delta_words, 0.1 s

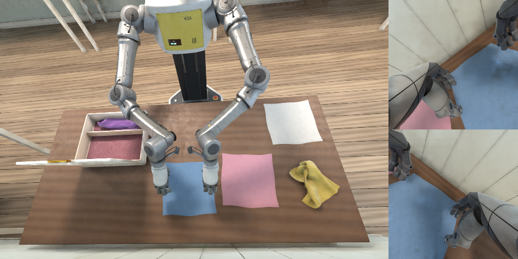R -208 931 181, 0 100 3, 1 3 -100, 53, tips 13 16 134, 25 85 135, 7 85 136, -12 86 131. L -16 932 182, 0 100 3, -1 -3 100, 53, tips 13 -16 134, 25 -85 136, 7 -85 135, -11 -86 131. Base. Camera 999, -8 89 44, 100 9 0

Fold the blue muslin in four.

R down 11 near 9 tipnear 1 open 1t500500500i500500500m500500500r500500500 L right 1 down 10 near 6 tipnear 1t500500500i500500500m500500500r500501500 B500500500
